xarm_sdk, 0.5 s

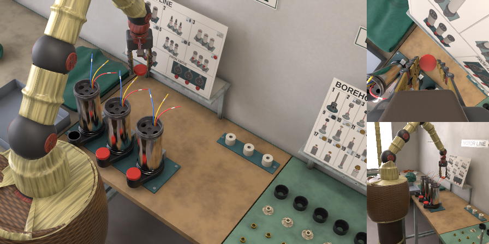R 649 152 269, 11 10 -99, 71 -71 1, 50. Base. Camera -481 -851 1594, 56 39 -73, 60 -80 4
arm.set_servo_cartesian([649.3, 152.1, 268.5, 179.6, -8.8, 45.2])
arm.set_gripper_position(321)
base.move(0.0, 0.0, 0.0)

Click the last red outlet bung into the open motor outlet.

arm.set_servo_cartesian([581.0, 184.2, 351.3, 179.8, -8.9, 43.0])
arm.set_gripper_position(256)
